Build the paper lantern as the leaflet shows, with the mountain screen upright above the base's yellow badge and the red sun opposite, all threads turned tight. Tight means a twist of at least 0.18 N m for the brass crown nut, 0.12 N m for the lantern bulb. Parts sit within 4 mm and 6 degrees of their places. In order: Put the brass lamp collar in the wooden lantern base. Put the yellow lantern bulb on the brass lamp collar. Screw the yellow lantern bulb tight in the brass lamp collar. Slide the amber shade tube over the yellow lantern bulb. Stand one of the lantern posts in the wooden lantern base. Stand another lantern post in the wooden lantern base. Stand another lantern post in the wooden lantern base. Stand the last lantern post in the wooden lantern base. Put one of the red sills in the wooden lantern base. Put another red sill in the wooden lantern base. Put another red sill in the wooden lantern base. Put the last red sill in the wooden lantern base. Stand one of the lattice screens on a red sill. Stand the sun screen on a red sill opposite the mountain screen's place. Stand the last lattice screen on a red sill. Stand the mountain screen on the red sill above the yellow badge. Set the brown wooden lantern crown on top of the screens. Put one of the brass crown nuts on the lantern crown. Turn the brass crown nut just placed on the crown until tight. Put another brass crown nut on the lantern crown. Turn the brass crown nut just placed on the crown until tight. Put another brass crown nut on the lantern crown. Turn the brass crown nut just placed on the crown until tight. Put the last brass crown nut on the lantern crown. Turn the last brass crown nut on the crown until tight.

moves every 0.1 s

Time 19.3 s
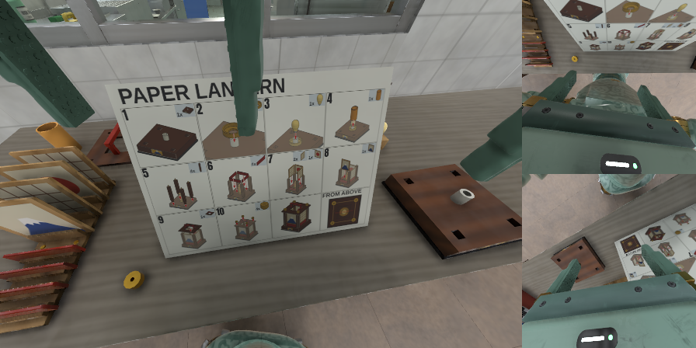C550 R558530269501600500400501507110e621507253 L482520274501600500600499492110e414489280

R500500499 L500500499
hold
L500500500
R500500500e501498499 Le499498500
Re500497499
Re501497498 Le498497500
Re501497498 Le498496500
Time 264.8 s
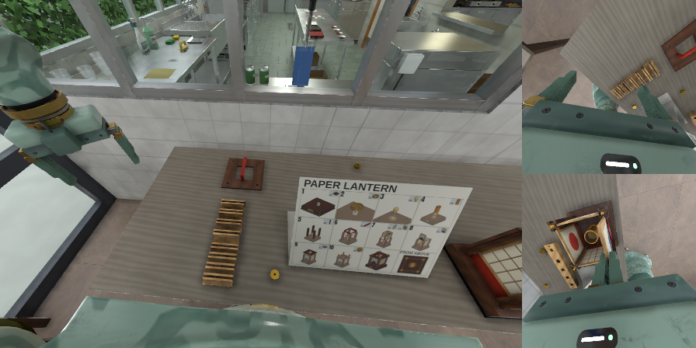C550 R674580256500600500496500400004e634536197 L414575309500600500586500550110e365532257

hold
R500511499
R500525499
R500535500
R500540500
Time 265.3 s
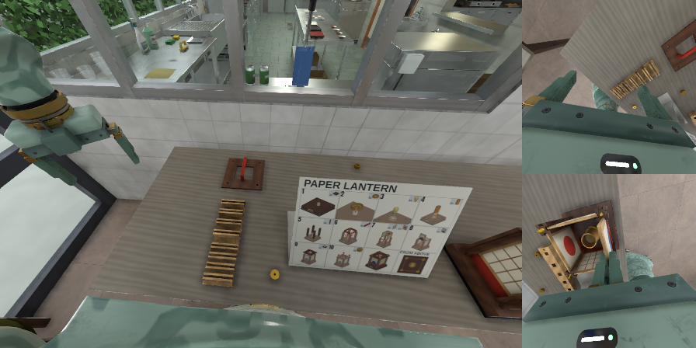C550 R674590256500600500496500400004e634538197 L414575309500600500586500550110e365532257

R500542500500500499500e501512501
R500540499e500511500
R499532499e501507502
R499523500e501506502
R500514500
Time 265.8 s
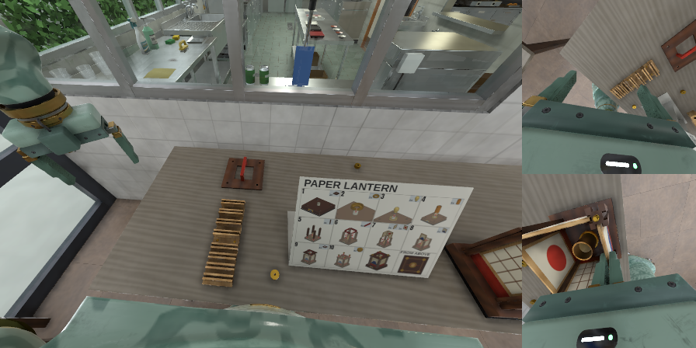C550 R674610257500600500496500400004e634542197 L414575309500600500586500550110e365532257

R500508499
R500504499
hold
hold
R501500500500500500500
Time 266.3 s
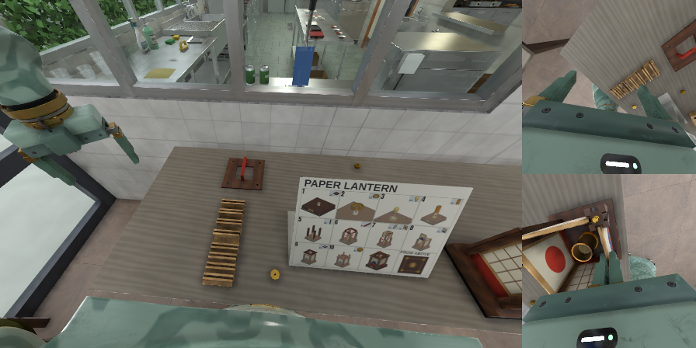C550 R674611257500600500496500400004e634543198 L414575309500600500586500550110e366532257

hold
hold
hold
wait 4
R500500500500500500536
hold
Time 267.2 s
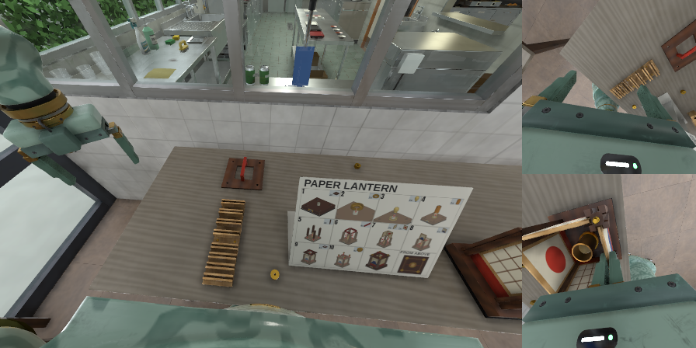C550 R674611257500600500496500400004e634543198 L414575309500600500586500550110e365532257

hold
hold
hold
R500494500
R499485499
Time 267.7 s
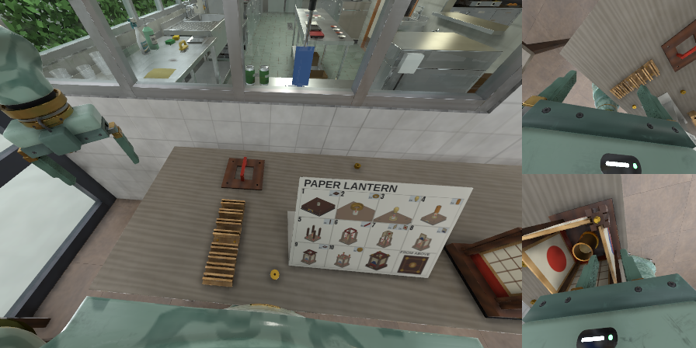C550 R674609257500600500496500400040e634542198 L414575309500600500586500550110e365532257

R499475499
R500466499
R500465500
R500471500500500501500
R499481500
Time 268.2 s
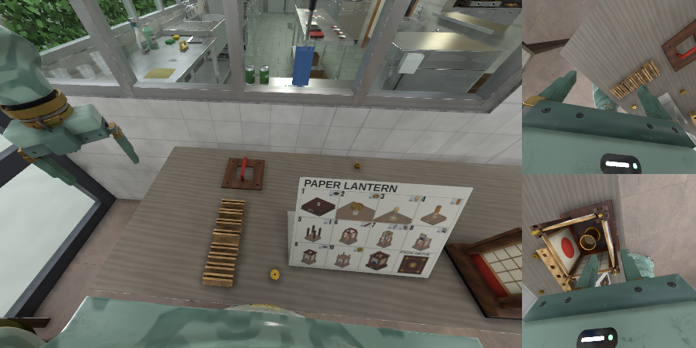C550 R674594256500600501496501400040e633538196 L414575309500600500586500550110e365532257

hold
R500499500
hold
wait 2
B500500501
B500501508
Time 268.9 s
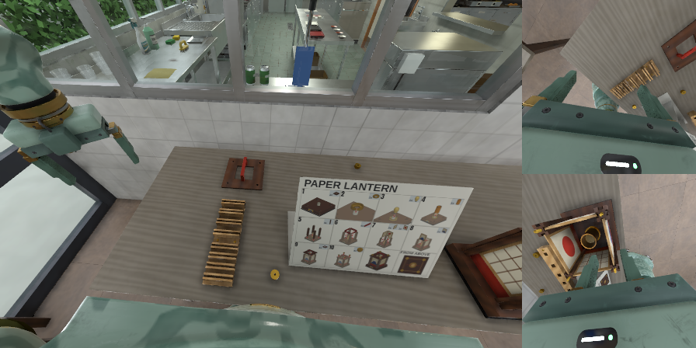C550 R674592256499600501496501400040e633538196 L414575309500600500586500550110e365532257

R500499500 B501503520
B502505534
B502507546
B502508556
B502509563
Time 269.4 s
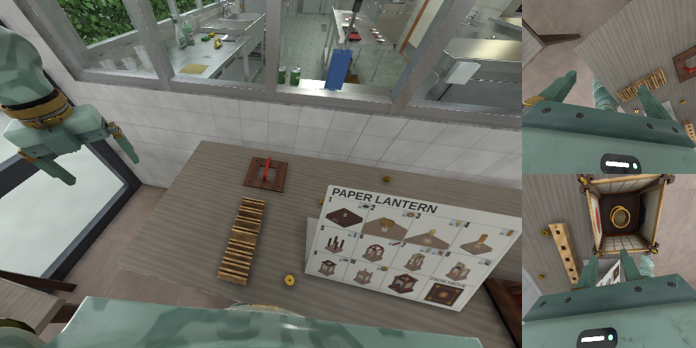C550 R674592256499600501496501400040e633538193 L414575309500600500586500550110e367532260

B502510569
B502510573
B503510574
B503510572
B502510567
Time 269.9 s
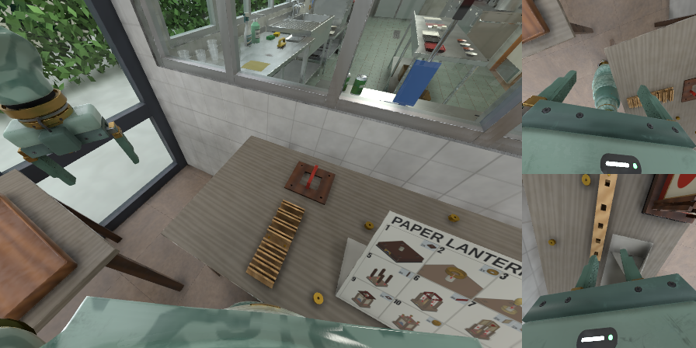C550 R674592256499600500496500400040e633538196 L414575309500600500586500550110e365532257

B502509560
B502507551
B502505540
B501504527
B501502514
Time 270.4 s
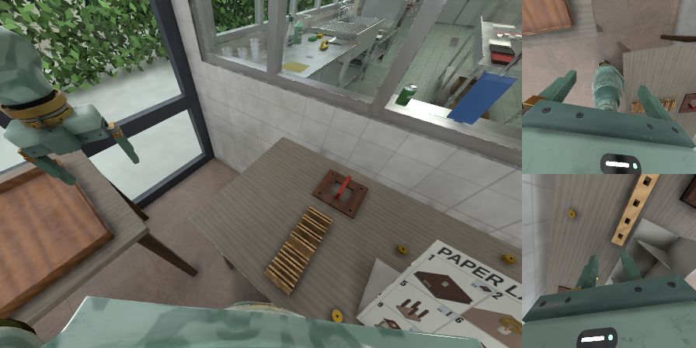C550 R674592256499600500496500400040e633538196 L414575309500600500586500550110e366532257

hold
hold
hold
hold
hold
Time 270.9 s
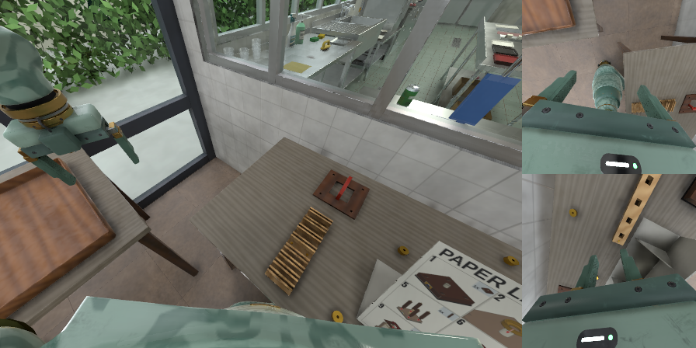C550 R674592256499600501496501400040e633538197 L414575309500600500586500550110e365532257

R492503508500498500500
R483507517500495500500
R475509526500492500500
R469511533500490500500
R464513537500490500500
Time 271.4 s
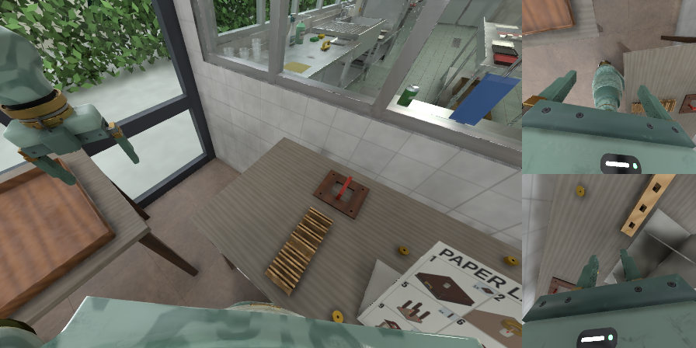C550 R662597269500600500509500400040e635538201 L414575309500600500586500550110e365532257

R463513539500490500500
R463512539501489500500
R464513538501489501500
R464513538500489501500
R464513539500489500500
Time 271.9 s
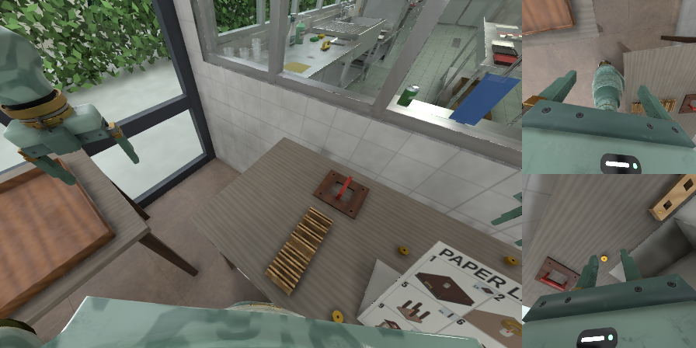C550 R641604290499600500529500404040e638540216 L414575309500600500586500550110e365532257

R463513539501489500500
R463512539501489500500
R464512538501489500500
R464513538501489500500e494505543
R463513538500489500500e491503545
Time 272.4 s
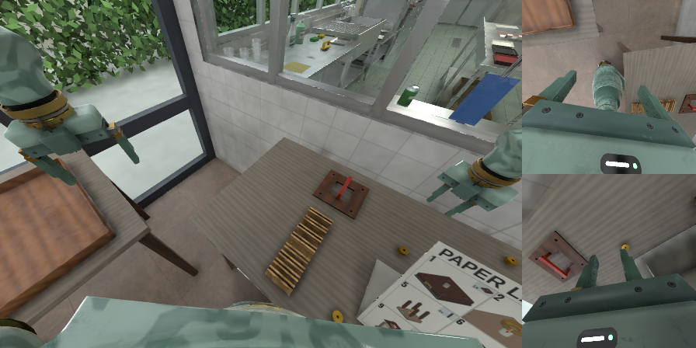C550 R621612311500600500549500413040e637544239 L414575309500600500586500550110e365532257

R464512538501489500500
R464512538501489500500
R463513537501490500500
R463513537500490500500
R464513538500489500500
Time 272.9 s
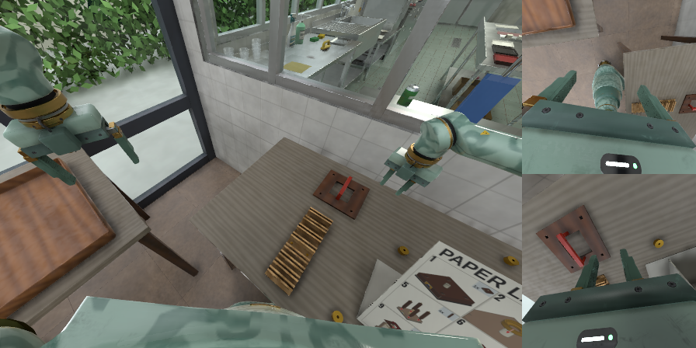C550 R601619332500600500565500424040e627547263 L414575309500600500586500550110e365532257

R464513538501489500500
R464513537501489500500
R468515533501490500500
R475517526501492500500
R485520516501495500500
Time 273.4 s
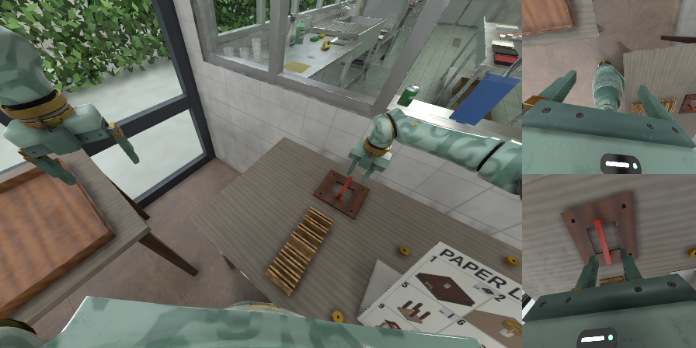C550 R584627349500600500578500437040e610553282 L414575309500600500586500550110e366532257

R494521507
R499516502
R500510500
R500505500500500500500
hold
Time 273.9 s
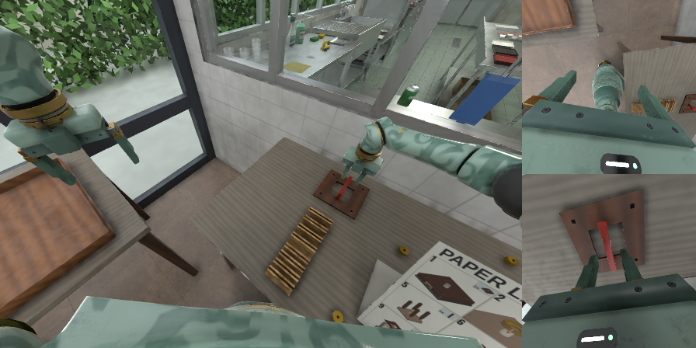C550 R583634350500600500578501438040e606557285 L414575309500600500586500550110e365532257

R500500499
R501500499
hold
hold
R499510500
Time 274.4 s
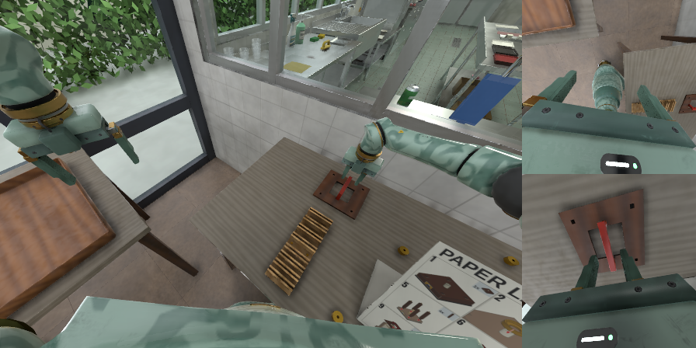C550 R583634350500600500578501438040e606558285 L414575309500600500586500550110e365532257

R498521500
R499523500
R499519500
R500514499
R500508499
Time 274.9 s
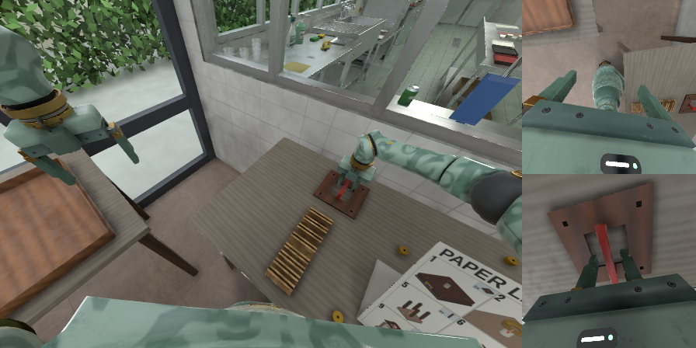C550 R582645350499600500578501438040e602563285 L414575309500600500586500550110e365532257

R500504500
R500502500
hold
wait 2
R500500499500500500460
hold
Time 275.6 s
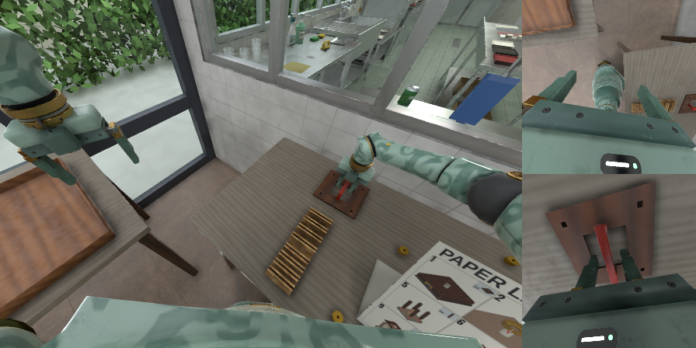C550 R582646350499600500578501438040e601564285 L414575309500600500586500550110e365532257

hold
R500499500
hold
hold
R500493499
R501481499
